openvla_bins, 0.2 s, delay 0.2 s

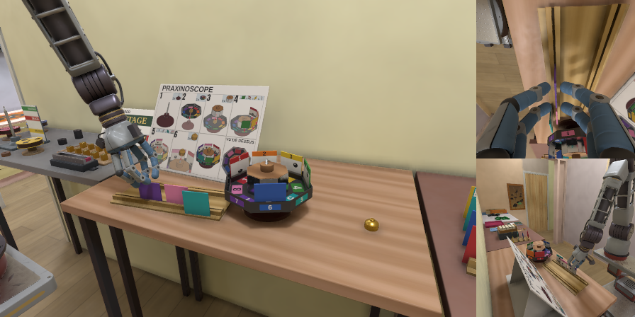R -237 50 717, 39 89 22, 33 -36 87, 14, tips 19 -15 147, 18 15 147, -18 16 146, -18 -15 147. Base. Camera 380, -5 -93 -37

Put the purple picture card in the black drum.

128 129 129 128 128 128 0 128 131 128 128 126 128 128 126 128 128 130 128 128 128 128
